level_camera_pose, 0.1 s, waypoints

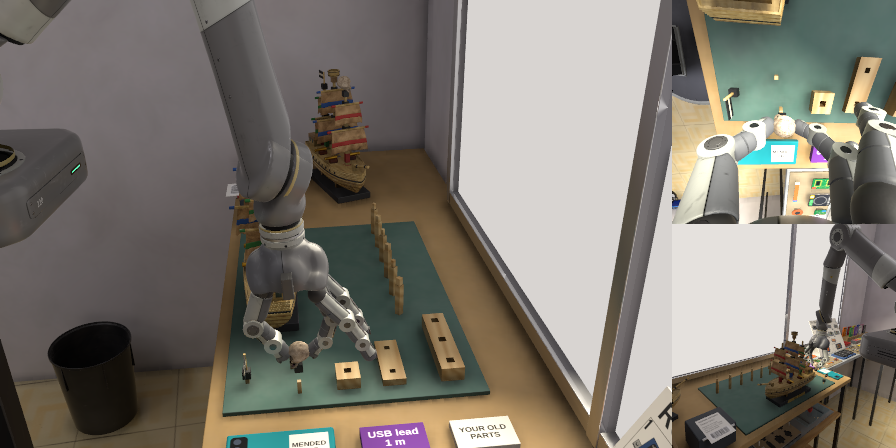R -75 576 791, 5 100 1, 100 -5 8, 22, tips 0 -24 176, 30 99 175, 0 21 178, -30 101 174. Base. Camera 668, -1 43 90, 100 3 0
R481644448505600501600495508022t500500500i500500500m500500500r500500500 B500500500

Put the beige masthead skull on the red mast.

R481632452505600501599495508007t500514495i500499501m500479492r500496502 B501500500
